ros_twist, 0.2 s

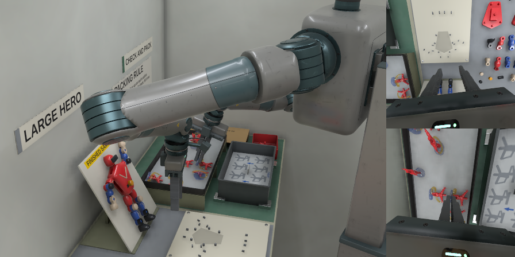R 541 -84 101, 25 6 -97, -93 -25 -26, 4. L 394 259 152, 0 0 -100, -47 88 0, 54. Base. Camera -278 1175 907, 51 -75 -41, -82 -57 2

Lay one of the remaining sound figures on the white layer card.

right_twist: {linear: {x: 0.001, y: 0.009, z: 0.079}, angular: {x: 0.29, y: -0.05, z: 0.37}}
right_gripper: {position: 0.000}
left_twist: {linear: {x: 0.055, y: -0.100, z: 0.037}, angular: {x: -0.30, y: -0.06, z: 0.27}}
left_gripper: {position: 0.060}
cmd_vel: {linear: {x: 0.000, y: 0.000}, angular: {z: 0.00}}
